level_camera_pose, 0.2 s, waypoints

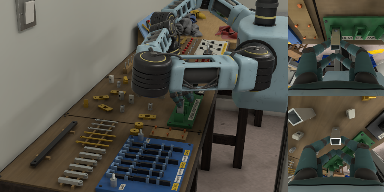R 82 508 1418, 5 99 -10, 93 -1 37, 17, tips 19 -17 131, 19 16 131, -19 6 127, -19 -6 127. L 140 491 1218, 35 93 -12, 28 2 96, 16, tips 19 15 130, 19 -18 131, -19 -6 128, -19 5 128. Base. Camera 573, 1 37 93, 100 -2 0
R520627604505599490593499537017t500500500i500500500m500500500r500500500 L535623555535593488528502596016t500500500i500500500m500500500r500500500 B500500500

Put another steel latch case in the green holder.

R520627604505599491593499537001t500512496i500481492m500492496r500507497 L535623555534593488528502596002t500489495i500520492m500510495r500491495
